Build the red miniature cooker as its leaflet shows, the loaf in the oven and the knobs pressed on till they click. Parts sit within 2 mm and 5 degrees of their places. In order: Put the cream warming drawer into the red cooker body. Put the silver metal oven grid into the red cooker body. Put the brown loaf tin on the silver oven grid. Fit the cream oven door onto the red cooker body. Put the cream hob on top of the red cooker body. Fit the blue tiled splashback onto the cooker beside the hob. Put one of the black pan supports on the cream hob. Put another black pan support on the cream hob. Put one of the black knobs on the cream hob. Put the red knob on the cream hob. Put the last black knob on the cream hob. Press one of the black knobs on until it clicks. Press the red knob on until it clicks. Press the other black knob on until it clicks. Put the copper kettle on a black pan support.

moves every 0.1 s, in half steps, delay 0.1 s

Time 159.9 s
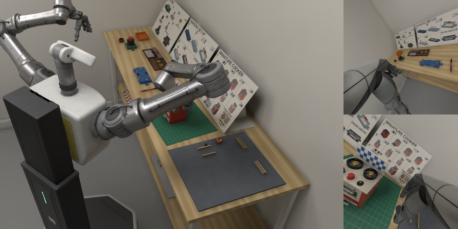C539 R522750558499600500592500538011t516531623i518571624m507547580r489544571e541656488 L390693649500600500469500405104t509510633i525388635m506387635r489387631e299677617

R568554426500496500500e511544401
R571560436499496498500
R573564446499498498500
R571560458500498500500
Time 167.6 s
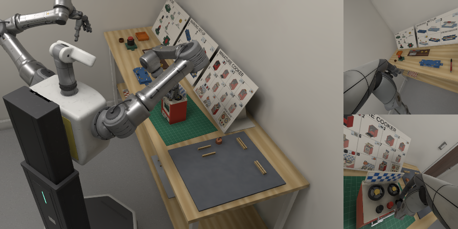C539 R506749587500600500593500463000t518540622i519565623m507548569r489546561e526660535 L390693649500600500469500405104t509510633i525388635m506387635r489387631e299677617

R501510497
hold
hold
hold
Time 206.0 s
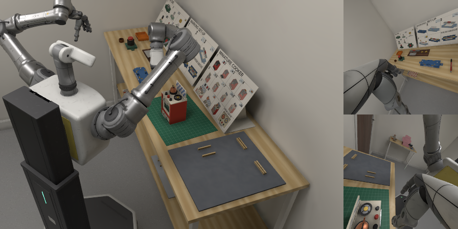C539 R496721589511599502491503400041t512512634i516591636m507547580r489544571e517651538 L390693649500600500469500405104t509510633i525388635m506387635r489387631e299677617

R553542561498504501500t501507500i500495500e488554553
R541552542500504500500i501495500e492552542
R527544522t500500499i500497500e496542529
R515530508502500499500t500501500e499526516
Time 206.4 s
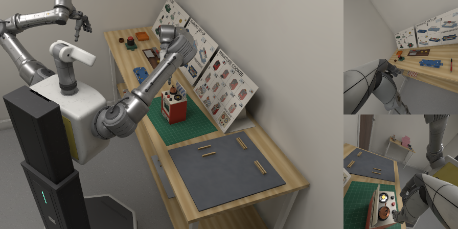C539 R506730602509600498487499401028t514521635i516582636m507547580r489544571e514662549 L390693650500600500469500405104t509510633i525388635m506387635r489387631e299677617

R505516502t500503499i500495499m500500499r500500499e498514510
Rt500501500i500499500m499500500r500499500
Rt500501500
Ri500502500m500500501
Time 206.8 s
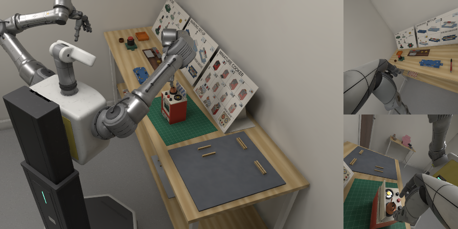C539 R508735604509600498487499401024t514522634i516578635m507547580r489544571e514665551 L390693649500600500469500405104t509510633i525388635m506387635r489387631e299677617

R503500496
R504512496r500501500
R505524497
R506528499500498500500
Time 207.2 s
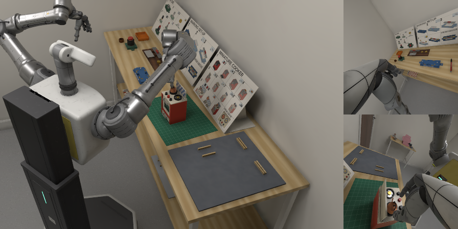C539 R509737604510600499487500401024t514522634i516579635m507547580r489543571e515665550 L390693649500600500469500405104t509510633i525388635m506387635r489387631e299677617

R505528497
R504526496
R503522496
R503518496
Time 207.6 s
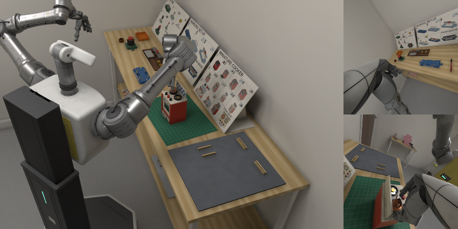C539 R510743604510600498488500401025t514522634i516579635m507547581r489544571e516669552 L390693649500600500469500405104t509510633i525388635m506387635r489387631e299677617

R503516496
hold
hold
R498498496
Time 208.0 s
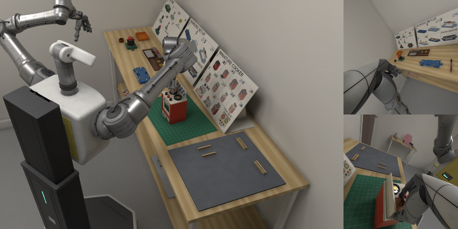C539 R510746604510600498488500401025t514522634i516579635m507547581r489544571e516671552 L390693649500600500469500405104t509510633i525388635m506387635r489387631e299677617

hold
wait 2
Rt501504500i500497500
Rt501507500i500494500
Rt501505500i500491500
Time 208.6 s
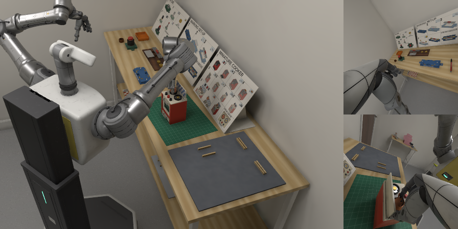C539 R510746604510600499488500401022t514524634i516578635m507547580r489544571e516671552 L390693649500600500469500405104t509510633i525388635m506387635r489387631e299677617

Rt501504500i500496500
Rt500501500i500499500
Rt500506499i500496499m500500498r500500498
Rt500507499m500500496r500500497
Rt501508498i501493498r500500497
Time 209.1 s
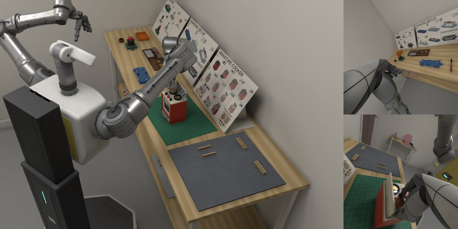C539 R510746604510600499488500401017t515527634i516574636m507547580r489544571e516671552 L390693649500600500469500405104t509510633i525388635m506387635r489387631e299677617

R501498497t500507499m500500497r500500497
Rt500507499m500500497r500500497
R503496496t500507499m500500497r500500497
Rt500507498m500500497r500500497
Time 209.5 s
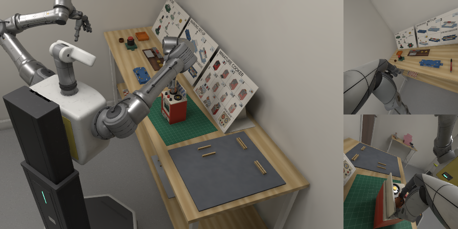C539 R510746604510600499488500401016t515528634i517574635m507547576r489544568e516671552 L390693649500600500469500405104t509510633i525388635m506387635r489387631e299677617

R501498497t500507498m500500497r500501497
R501500497
hold
R501500497
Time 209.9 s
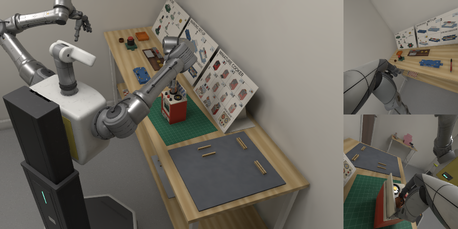C539 R511746604510600499488500401016t515528634i517574635m507547572r489545563e516671552 L390693649500600500469500405104t509510633i525388635m506387635r489387631e299677617

hold
hold
hold
R498498496502496499500
R498496496502494499500
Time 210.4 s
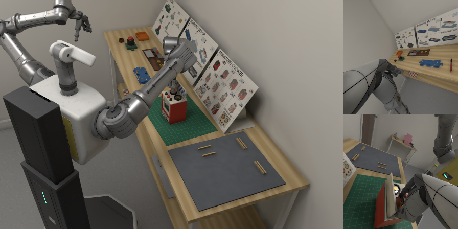C539 R511746604510600499489500401016t515528634i517574635m507547572r489545563e516671552 L390693649500600500469500405104t509510633i525388635m506387635r489387631e299677617

R501496497500492500500
R501498497500492500500
hold
R500500496
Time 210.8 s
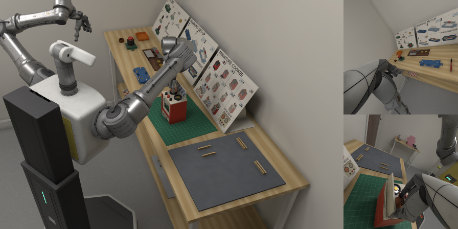C539 R510746604510599500494500400016t515528634i517574635m507547572r489545563e516670552 L390693649500600500469500405104t509510633i525388635m506387635r489387631e299677617

hold
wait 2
Rt500503500i500497500
Rt500499500i500499500
Ri500501500
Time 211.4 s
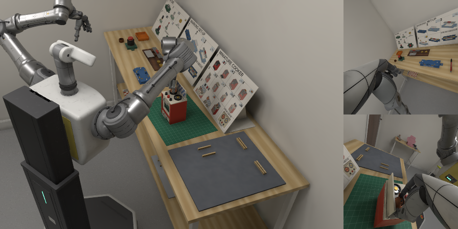C539 R511746604510599500494500400016t515528634i516574635m507547572r489545563e516670552 L390693649500600500469500405104t509510633i525388635m506387635r489387631e299677617

hold
Rt500499500i500501500
Ri500501500
Rt500498500i500502500
hold
Rt500498500m500500504r500499504
Rt500498500m500500506r500499506
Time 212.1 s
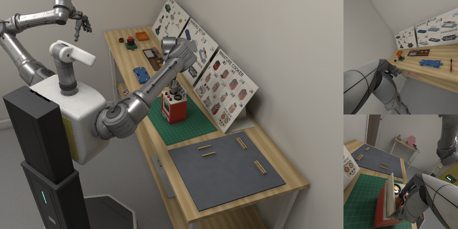C539 R511746604510599500494500400020t514526634i516577635m507547572r489545563e516670552 L390693649500600500469500405104t509510633i525388635m506387635r489387631e299677617

R499492498m500500506r500499506
R499482498m500500505r500500504
R496470497m500500502
R496462496m500500502r500500502
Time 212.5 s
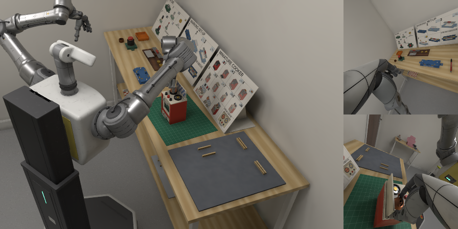C539 R510744604510599500494500400022t514524634i517578635m507547578r489544570e516669552 L390693649500600500469500405104t509510633i525388635m506387635r489387631e299677617

R493450495t500496500i500504500
R489436492t499493500i500507500
R475432472t499490500i500510500
R452436444t498489500i499511500e501444462
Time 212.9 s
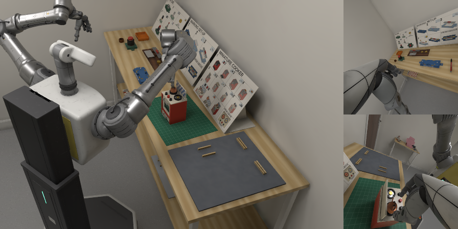C539 R509734604510599500494500400027t514520634i517581635m507547580r489544571e515664550 L390693649500600500469500405104t509510633i525388635m506387635r489387631e299677617

R442444428t499491500i500509500e503444456
R443456430e505456460
R455470444e504472471
R471478463i500501500e501484484
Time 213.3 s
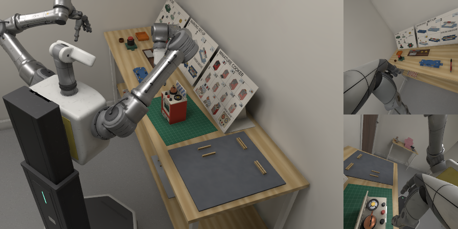C539 R497722591511599501495501400044t512509634i516593635m507547580r489544571e516651540 L389693649500600500469500405104t509510633i525388635m506387635r489387631e299677617

R486486480e499494494
R496494491e498500501
hold
hold
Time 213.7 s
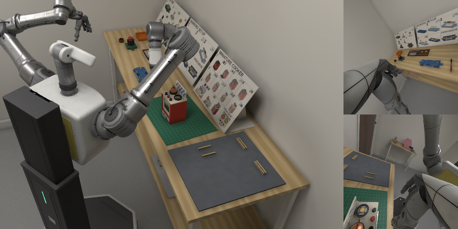C539 R493718586511599500494501400045t512508634i516593635m507547580r489544571e516648537 L390693650500600500469500405104t509510633i525388635m506387635r489387631e299677617

hold
hold
hold
hold
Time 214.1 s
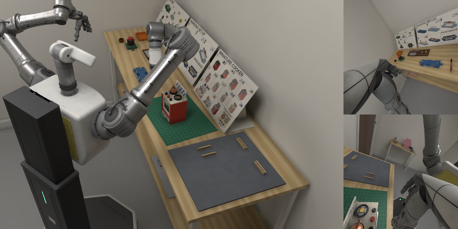C539 R493719586510599500494500400045t512508634i516593635m507547580r489544571e516648537 L390693649500600500469500405104t509510633i525388635m506387635r489387631e299677617

hold
hold
hold
hold
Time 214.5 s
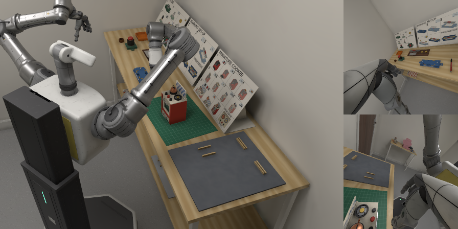C539 R493719586510599500494500400045t512508634i516593635m507547580r489544571e516648537 L390693649500600500469500405104t509510633i525388635m506387635r489387631e299677617

done
